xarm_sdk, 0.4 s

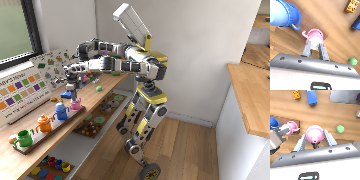R 420 -179 191, 9 -2 -100, -46 -89 -3, 58. L 513 -46 109, 0 0 -100, -37 -93 0, 26. Base. Camera 594 1018 734, -39 -78 -48, -90 43 4
right.set_servo_cartesian([420.3, -179.3, 190.8, -178.5, -5.0, -27.7])
right.set_gripper_position(451)
left.set_servo_cartesian([513.0, -45.8, 108.7, 179.9, 0.1, -21.8])
left.set_gripper_position(204)
base.move(0.0, 0.0, 0.0)

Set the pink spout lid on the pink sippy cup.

right.set_servo_cartesian([423.1, -174.1, 191.2, -178.7, -5.1, -22.4])
right.set_gripper_position(404)
left.set_servo_cartesian([513.0, -45.8, 126.1, 179.5, 0.1, -21.3])
left.set_gripper_position(513)
base.move(-0.2, 0.0, 0.0)
